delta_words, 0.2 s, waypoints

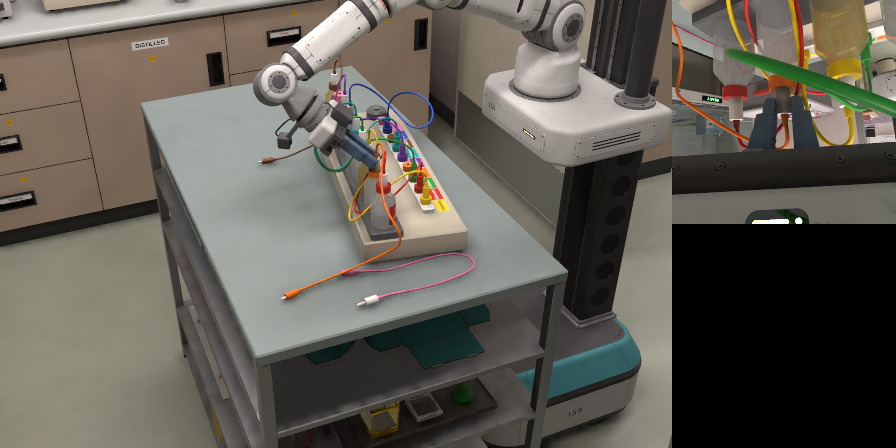R 46 753 1364, 77 62 -12, 16 0 99, 13. Base. Camera 924, -1 55 84, 100 3 0

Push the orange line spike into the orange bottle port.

R down 4 tipaway 0 close 13 B500500500
